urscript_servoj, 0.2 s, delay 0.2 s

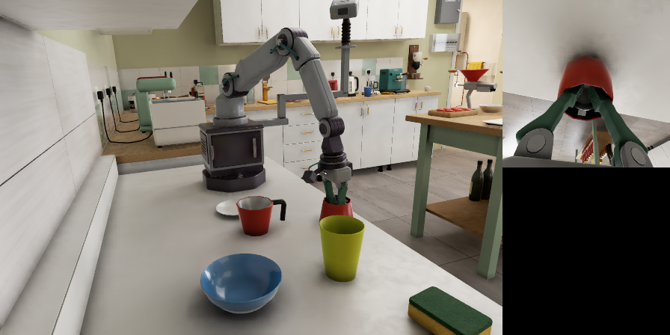R joints -17 64 88 11 27 98, 442 158 38, -1 8 -100, -100 0 1, 9. Camera 1132 -277 391, -92 28 -28, 30 95 -5
servoj([-0.3040, 1.1223, 1.5359, 0.1835, 0.4713, 1.7127])
rq_move(232)

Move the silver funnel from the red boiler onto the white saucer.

servoj([-0.2210, 1.0689, 1.6068, 0.6049, 0.4896, 1.2522])
rq_move(207)
